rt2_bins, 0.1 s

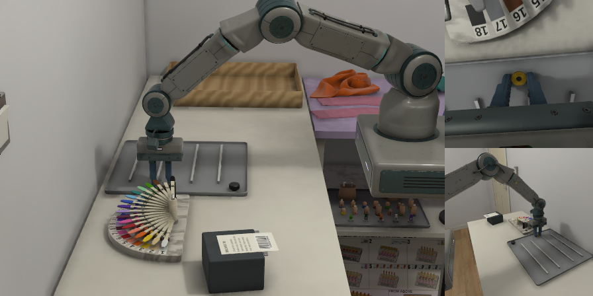R 679 90 16, 0 -1 -100, 100 2 0, 23. Base. Camera 433 1792 806, 5 -93 -37, -100 -5 0

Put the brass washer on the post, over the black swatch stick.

0 128 128 132 128 128 128 255 128 128 128
